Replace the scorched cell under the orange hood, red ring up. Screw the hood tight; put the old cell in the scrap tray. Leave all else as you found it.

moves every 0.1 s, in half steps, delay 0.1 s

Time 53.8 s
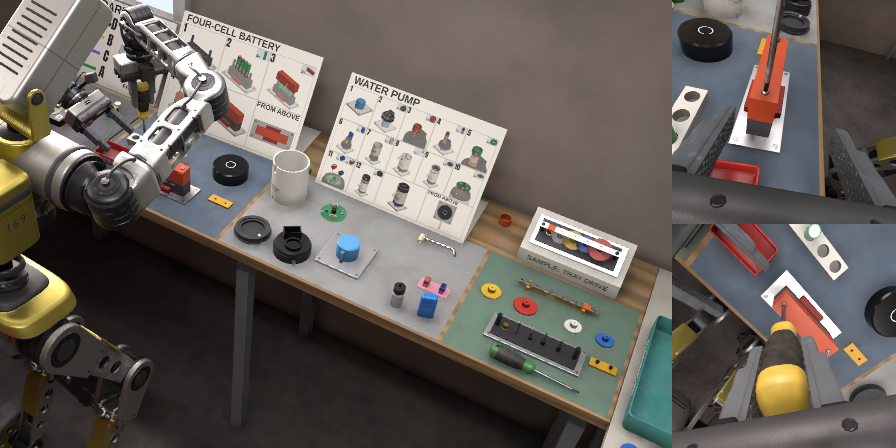C542 R418793661500600500579500562029e461746604 L403823663578546458453500412080e298812652

R502506501499378502500
R500506503499380502500
R499506502499380502500
R499506502500378500500
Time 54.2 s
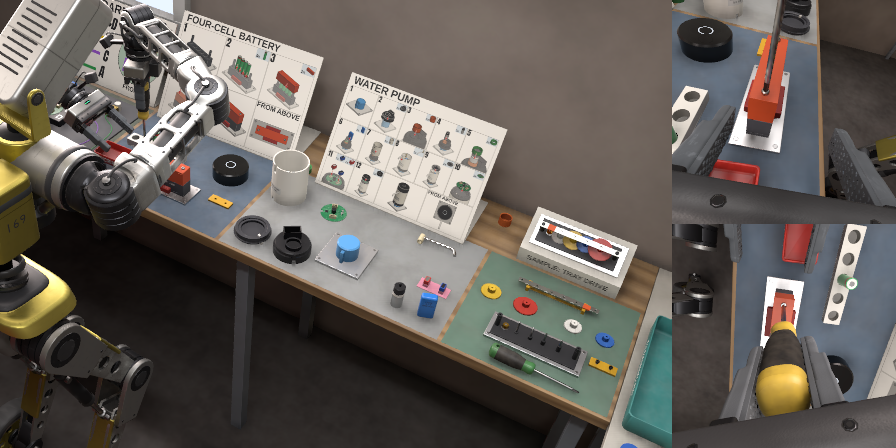C542 R418793661500600500501500600029e462748605 L403823663578546458453500412080e298812652

R499506502499378502500
R500506500499380502500
R500506500499382502500
R498506499500394500500
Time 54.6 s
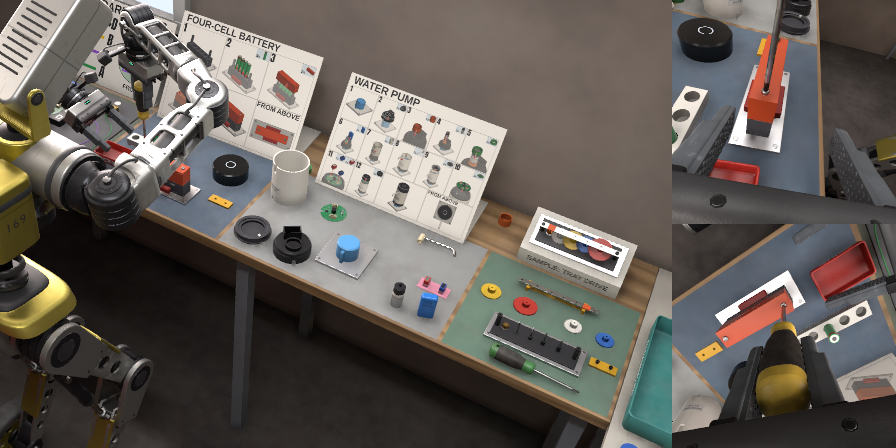C542 R418793661500600500422500563029e462751606 L403823663578546458453500412080e298812652

R498506499500412500500
R500506500499448502500
hold
hold
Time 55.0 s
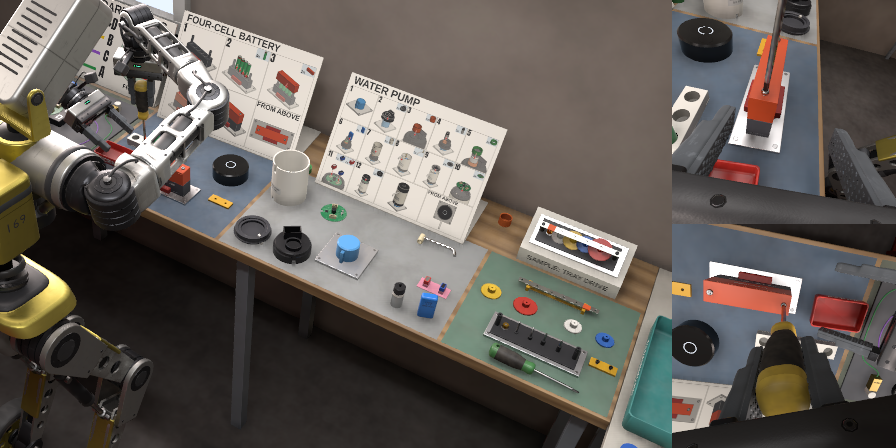C542 R418793661500600500400500507029e462752606 L403823663578546458453500412080e298812652

R497506500500498500500
R497504500
R500496500
R500490500499506502500
